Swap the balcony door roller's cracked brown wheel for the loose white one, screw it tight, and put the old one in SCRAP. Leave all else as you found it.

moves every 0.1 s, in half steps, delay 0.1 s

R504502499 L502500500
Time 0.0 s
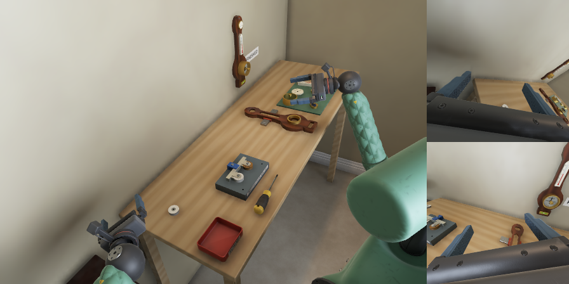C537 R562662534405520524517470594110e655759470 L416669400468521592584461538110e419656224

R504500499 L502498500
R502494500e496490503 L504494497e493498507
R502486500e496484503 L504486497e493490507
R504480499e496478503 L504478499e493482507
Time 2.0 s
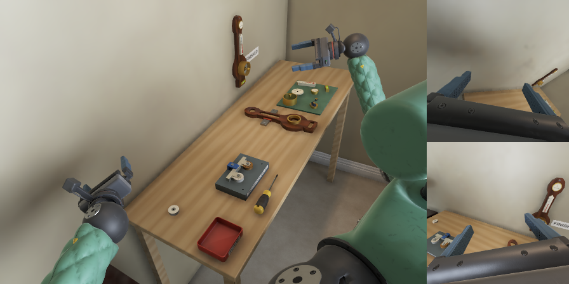C537 R562625534405520524517470594110e656723471 L416632400468521592584461538110e419621223

R504462499e496460503 L504462499e492466510
R504464499e496460501 L504464497e492468510
R504462499e496458503 L504460497e492468510
R504458499e494456503 L504458499e492466510
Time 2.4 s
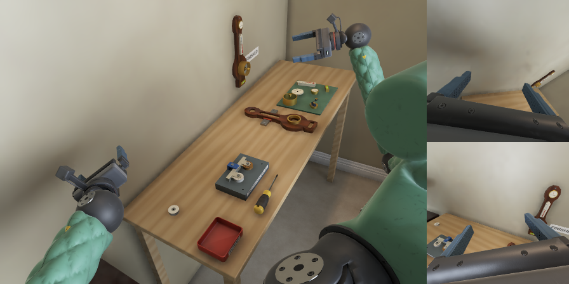C537 R562616534405520524517470594110e656715471 L415623400468521592584461538110e420612223

R504458499e495456505 L504458499e492464510
R502460500e497456505 L502458500e492466510
R502462500e496458503 L502462500e492468510
R504464499e496460501 L504462499e492468510
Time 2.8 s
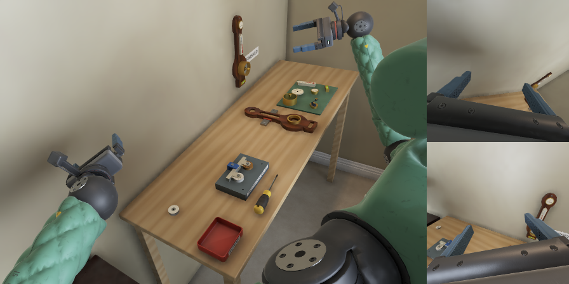C537 R562605534405520524517470594110e656703472 L415613400468521592584461538110e419601223

R504462497e496458503 L504460497e492466510
R504458497e497456505 L504458497e492466510
R504462499e494458503 L504462499e492468510
R504462499e494458503 L504462499e492466510
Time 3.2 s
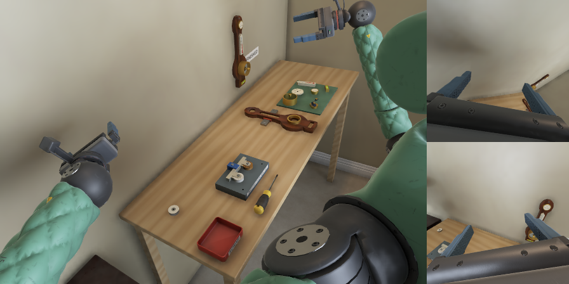C537 R562598534405520524517470594110e656696471 L415605400468521592584461538110e420594223

R504462499e496458503 L504460499e492468510
R504460499e496456503 L504460499e492468510
R504460499e496456503 L504460497e492466510
R504456499e495454505 L504456497e492464510
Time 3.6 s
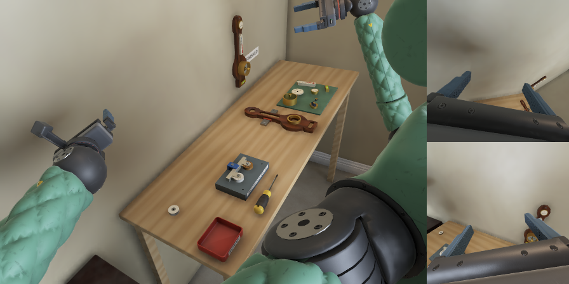C537 R562589534405520524517470594110e656688471 L415596400468521592584461538110e420585223

R504460499e495456505 L504460499e492466512
R504460499e495456505 L504460499e490466512
R504464499e496460503 L504462499e492468510
R504464499e494460503 L504462499e492470510
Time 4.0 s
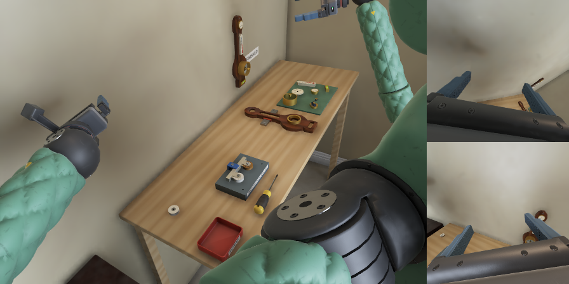C537 R562580534405520524517470594110e656678471 L415587400468521592584461538110e420576223

R504464499e494460501 L504464499e492470510
R504470499e495462497 L504468497e492468510
R504478499e497470496 L504476497e492474510
R504484499e496478501 L504482499e490486512
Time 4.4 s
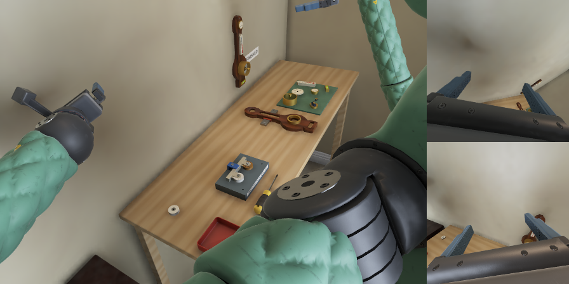C537 R562572534405520524517470594110e656670471 L415580400468521592584461538110e420567223

R504492499e495488505 L504492499e490498512
hold
hold
hold
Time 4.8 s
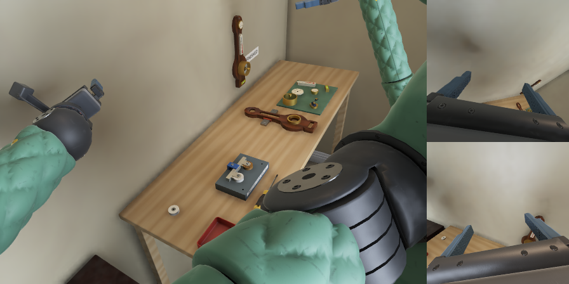C537 R562571534405520524517470594110e656668470 L415578400468521592584461538110e420564223

hold
R499514484502496498460
R493534469503492491460
R484556454502488487460
R478572441503484483460e514518477 L504498499
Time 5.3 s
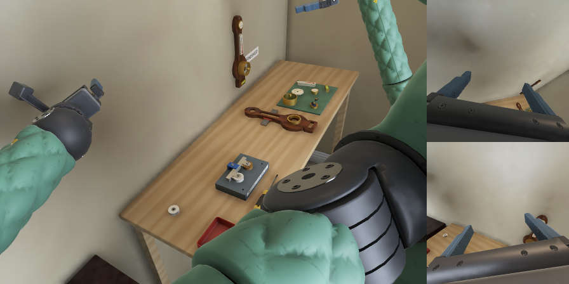C537 R561574531405523521513469594108e657669469 L415578400468521592584461538110e420564223

R474582433504482479470e514518475
R474586429504480479500e518516477
R476586431502482479500e519514478
R476586431502482479500e517512481
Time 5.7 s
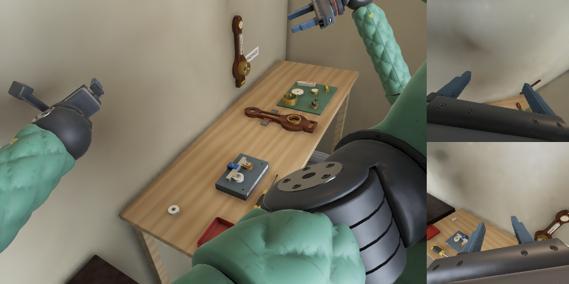C537 R555591517407536510496465594056e662674462 L415578400468521592584461538110e420564223

R478584433504480479500e515510483
R478584433504480479500e514508485
R476586431504480479500e512506488
R475586429504480479500e508506488
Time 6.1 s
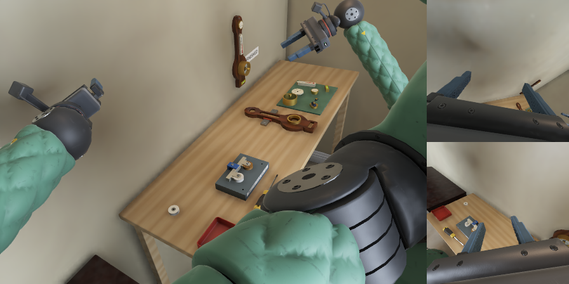C537 R549610502413550498478465591056e666677457 L415578400468521592584461538110e419564223

R478584433502482479500e505506491
R478586431502482479500e501506492
R478584433504480479500e497504494
R478586431504480479500e493504497
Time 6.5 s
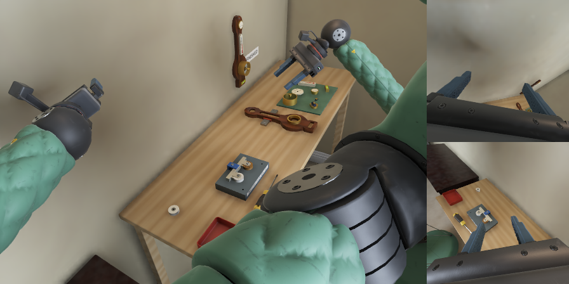C537 R543628487423563489460467586056e669679453 L415578400468521592584461538110e419564223

R478582433504482479500e490506500
R478586431504480479500e484508499
R478582435502480479500e480508499
R478584433502482479500e476510500
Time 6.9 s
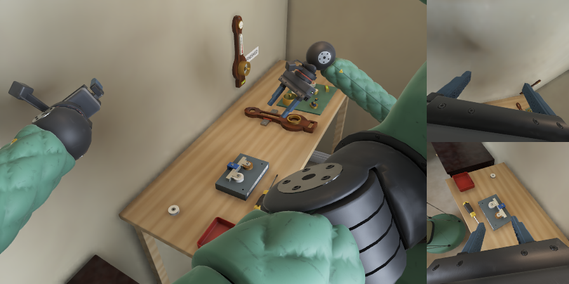C537 R537647472437575480443472577056e668681451 L415578400468521592584461538110e419564224

R478584433504482479500e472510501
R480582432504480479500e467512500
R480580434504480479500e461514499
R478582435504482479500
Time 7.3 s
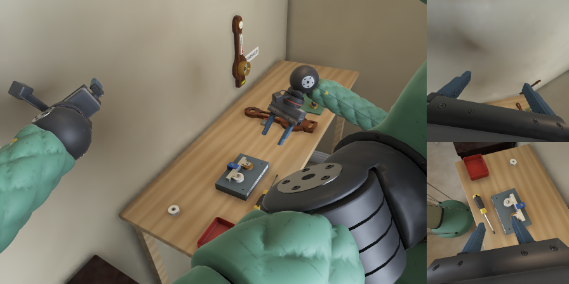C537 R531666457454585475428481567056e664683450 L415578400468521592584461538110e419564224

R478584433504482479500e464498516
R478582435502482479500e469486530
R481576440503482481500
R484570444503484483500
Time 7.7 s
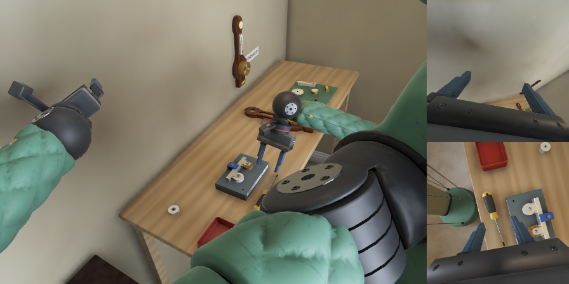C537 R526683443472592472418491556056e657683452 L415578400468521592584461538110e419564224

R486554456504488487500e462498515
R491534473503492491500e475482533
R498518488e486482527
R503506495
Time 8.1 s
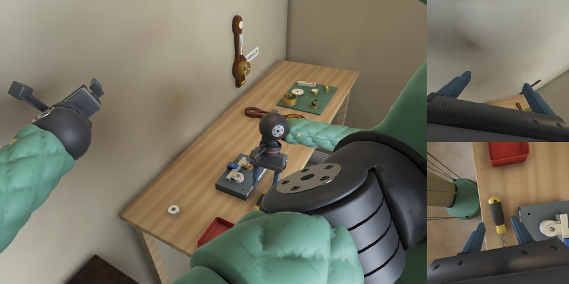C537 R522695433484595472412499547056e651683456 L415578400468521592584461538110e419564224

hold
hold
hold
hold
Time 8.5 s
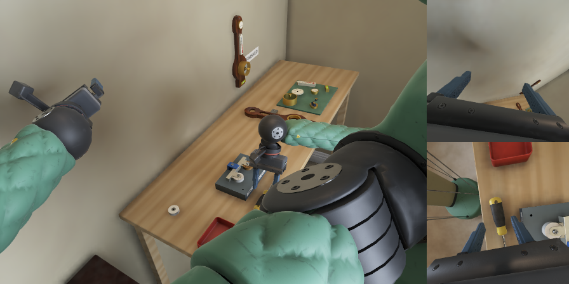C537 R522696433484595472412499547056e651682457 L415578400468521592584461538110e419564224

hold
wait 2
Re495488515
Re496468537
Re499454551
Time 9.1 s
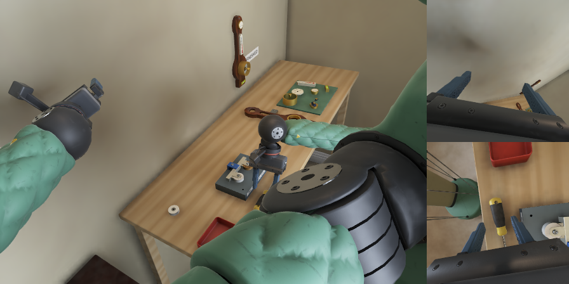C537 R522696433485595472412499547056e651681458 L415578400468521592584461538110e419564224

Re499450555
Re497448553
Re496448549
Re494446548
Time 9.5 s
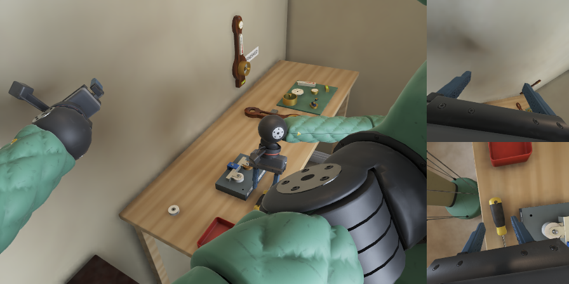C537 R522696433485595472412499547056e653670469 L415578400468521592584461538110e419564224

Re492446546
Re490444546
Re489446542
Re489446541
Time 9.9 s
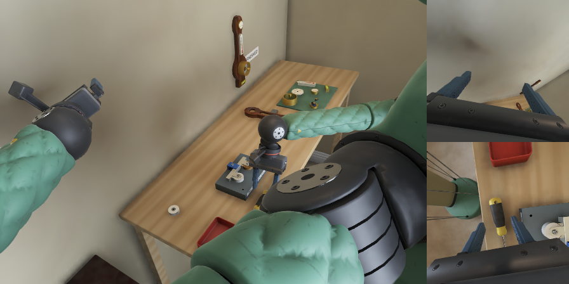C537 R522696433485595472412499547056e652659479 L415578400468521592584461538110e419564224

Re486446539
Re484444537
Re484444535
Re481444534
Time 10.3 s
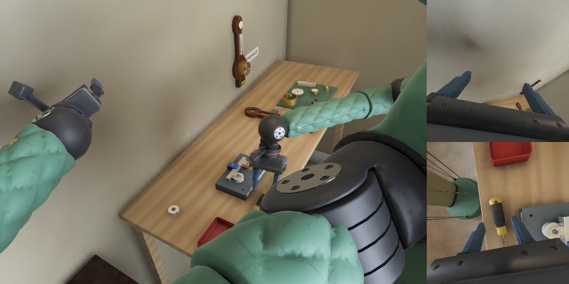C537 R522696433484595472412499547056e651647487 L415578400468521592584461538110e419564223

Re480442534
Re479444530
Re479444528
Re479442528
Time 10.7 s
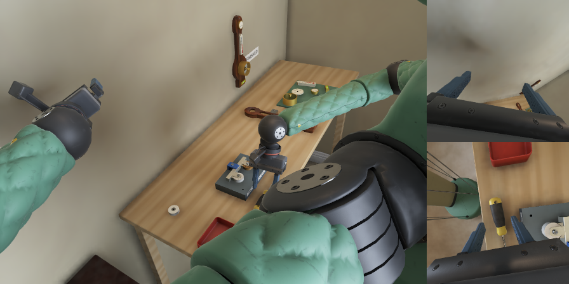C537 R522696433484595472412499547056e648635494 L415578400468521592584461538110e419564223

Re476442526
R504500499e481460518
Re489482508
hold
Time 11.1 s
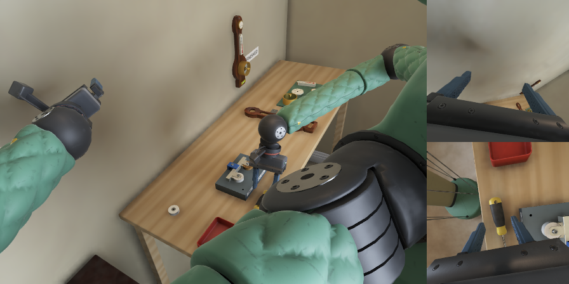C537 R522696433484595472412499547056e644623499 L415578400468521592584461538110e419564223

hold
hold
R502522500500500500494
R500542500
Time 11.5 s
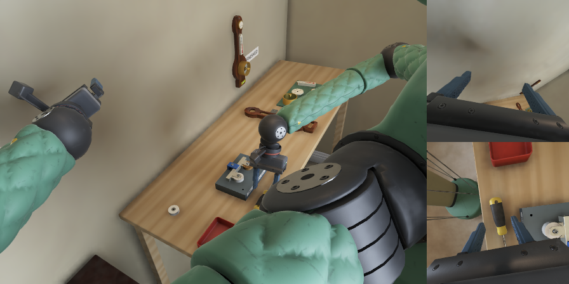C537 R522696433484595472412499547056e644623499 L415578400468521592584461538110e419564223

R499550496
R499548494
R499542492500500500500
R499532492
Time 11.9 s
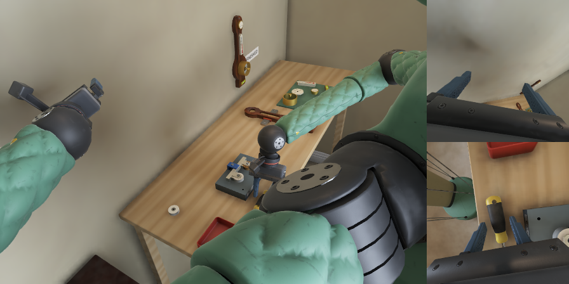C537 R521708432485595472412500547050e643629497 L415578400468521592584461538110e419564223

R499518494
R502506498
hold
hold
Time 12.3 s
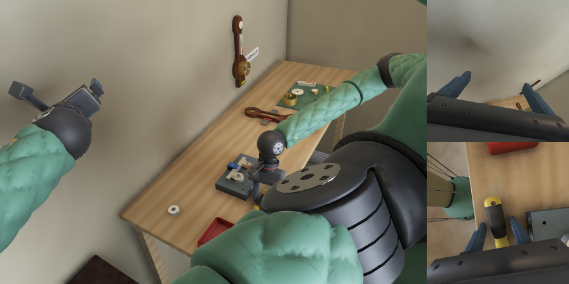C537 R521710431485595472412500547050e642630496 L415578400468521592584461538110e419564223

R502500500500500500460
R502502500500500500460
R502502500500500500460
R502502500500500500490
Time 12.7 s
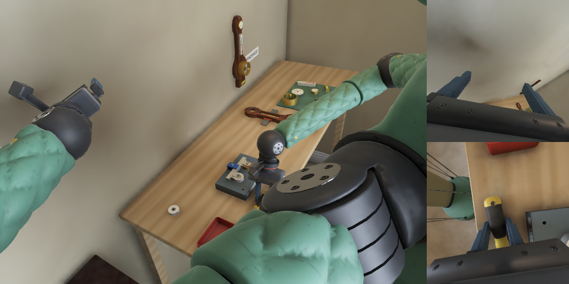C537 R521710431485595472412500547033e642630496 L415578400468521592584461538110e419564223

R502498500500500500490 L504502499500500500460
R502482500500500502490 L504502499500500500460
R502458500 L504500499500500500460
R500430500 L504500497500500502460
R492412503498504500500e493456517 L504500497500500502471
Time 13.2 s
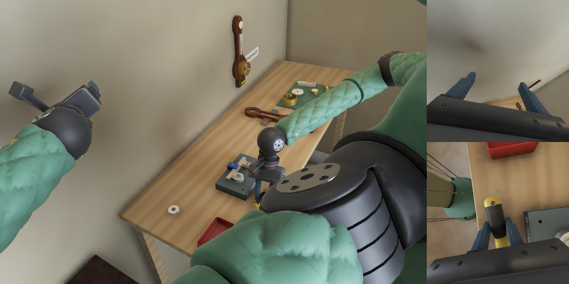C537 R521705431484595472412499547033e642629497 L415578400468521592584461538082e419564224

R471408509491510508500e492460514
R448418515484516513500
R430436520481520518500
R425454523479522518500
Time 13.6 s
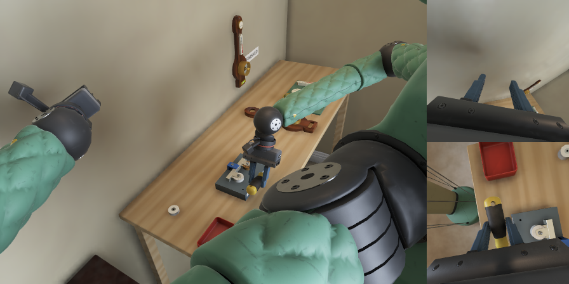C537 R514686433478592468416498554033e642621500 L415578400468521592584461538053e419564223

R423460524479522520500
R421458526479524520500
R421458526479524520500
R421460524479524520500e475522494
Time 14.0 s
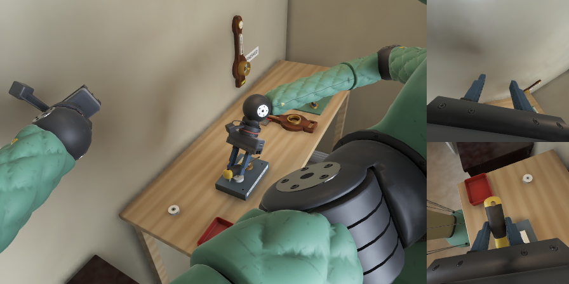C537 R497676439460582459426497567033e640625499 L415578400468521592584461538053e419564223

R427462523481522520500e475520494
R431464524481522520500e477520494
R450472517486516515500e479518494
R469482509492510510500
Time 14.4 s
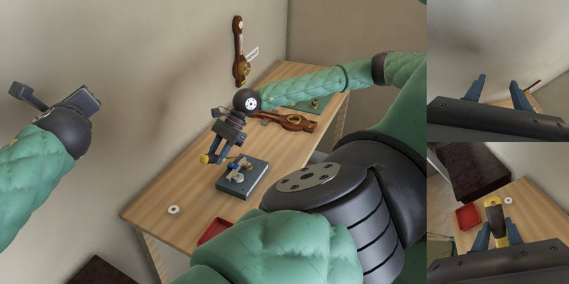C537 R480667445442568456439499579033e635629497 L415578400468521592584461538053e420564223

R485490505495506505500
hold
R504502499
hold
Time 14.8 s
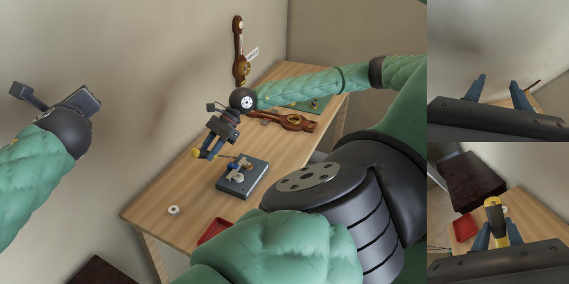C537 R475665446437563456443500582033e634631497 L415578400468521592584461538053e420564223

hold
hold
L506500497
R504502499 L508500497
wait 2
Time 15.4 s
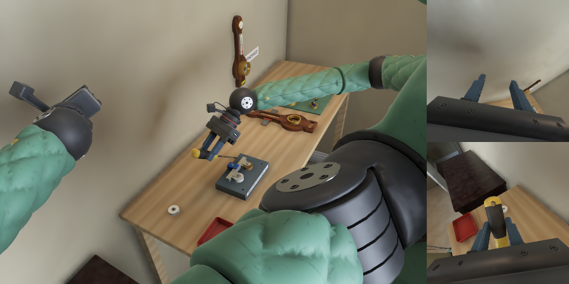C537 R475665446437564456443500582033e634631497 L416578400468521592584461538053e420564223

R504500499 L504502499
hold
L504500499
L505498503502502498500
L508498511506504497500
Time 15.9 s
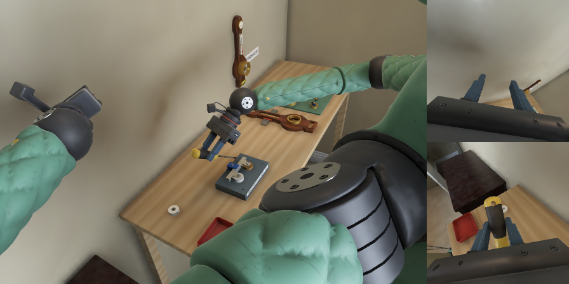C537 R475665446437564456443500582033e634631497 L416578400468521593584461537053e419564223

L511496516509506494500
L512494524513510492500
L516496532514512489500
L521496537516516487500
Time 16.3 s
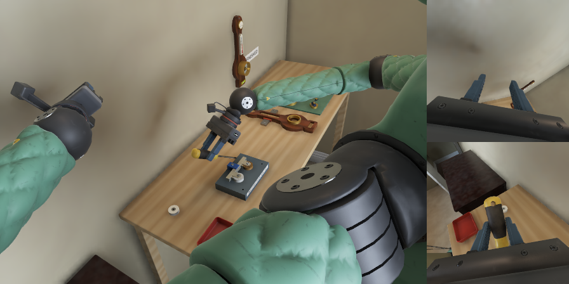C537 R475665446437564456443500582033e634631497 L417577404474516595584455531053e417567226

L527496540518520485500
L532500541517524483500
L538506544517528481500
L544514545515532479500
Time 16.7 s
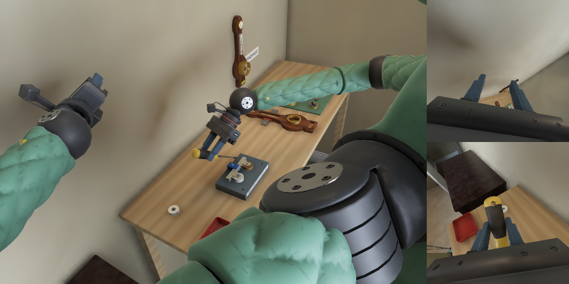C537 R475665446437564456443500582033e634631497 L422576412489506599581443513053e412573232

L548522544508534478500
L556532543504536477500
L559544538498538478500
L561558534492540479500e473556564
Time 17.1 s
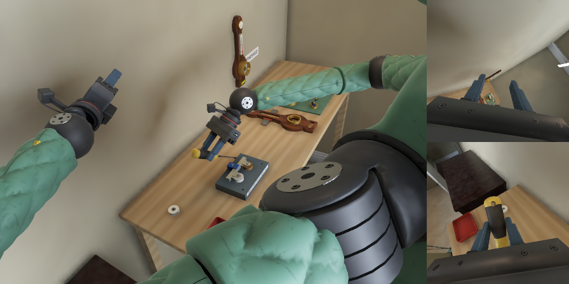C537 R475665446437564456443500582033e634631497 L432580423515499599570430489053e406581243

L560562530486538480500e474554563
L561578526478538481500e476548569
L561586524473536484500e478548571
L554590519468532489500e482548572
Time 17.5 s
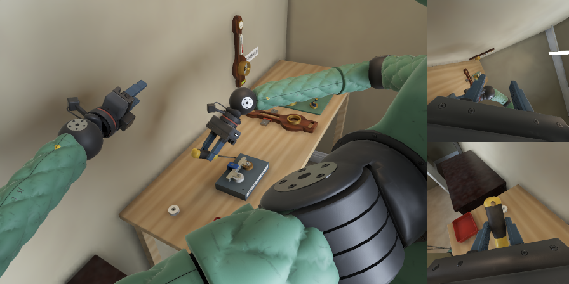C537 R475665446437564456443500582033e634631497 L445595430543504590553418479053e401592256

L549600516464530490500e484548572
L543602513460526493500e487552567
L537598512459520497500e489548567
L532598509459514499500e493544564
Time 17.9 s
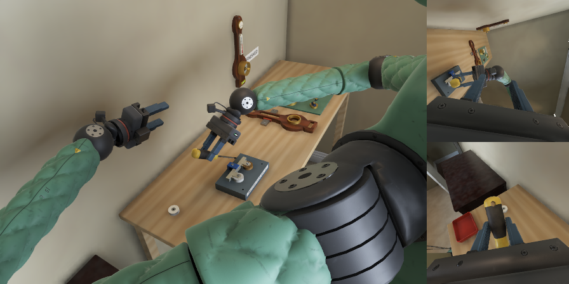C537 R475665446437564456443500582033e634631497 L455615434563522575542410490053e398602269

L525592506460512503500e494540560
L521586502462508505500e495534556
L514576502466504504500e498534549
L510566500470502505500e500530545
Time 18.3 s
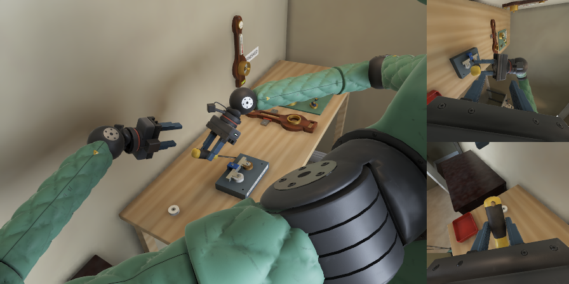C537 R475665446437564456443500582033e634631497 L460636436569542559543411514053e397610279

L508554501475502506500e499524541
L506544501481500505500e500520536
L504532499487500504500e501516528
L504518499492500501500
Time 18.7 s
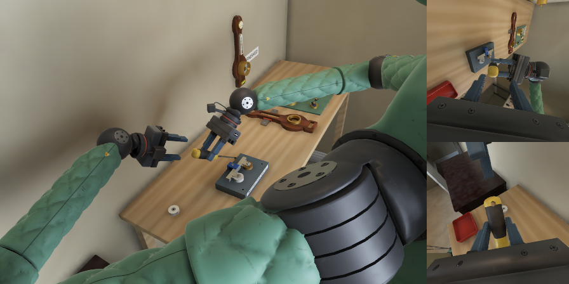C537 R475665446437564456443500582033e634631497 L461648436568555549546416530053e397614286

L504508499496500501500
hold
hold
L516510507
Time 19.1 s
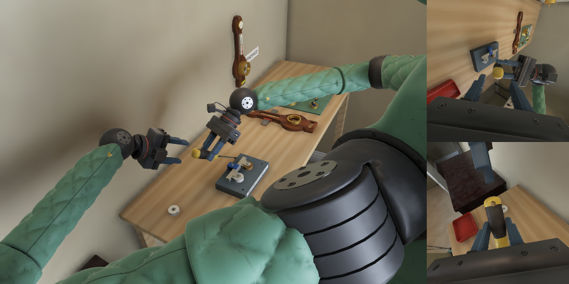C537 R475665446437564456443500582033e634631497 L461651436567557547547418533053e397615287

L532524519500500502500
L546538531
L555544537
L559548538
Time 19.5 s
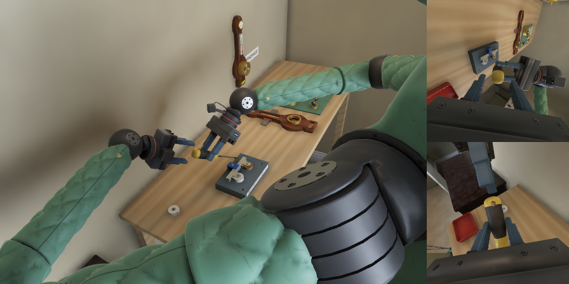C537 R475665446437564456443500582033e634631497 L467655440567558547547418533053e397619293

L557548537
L546538529
L531522517500500502460
L517512507500500502460
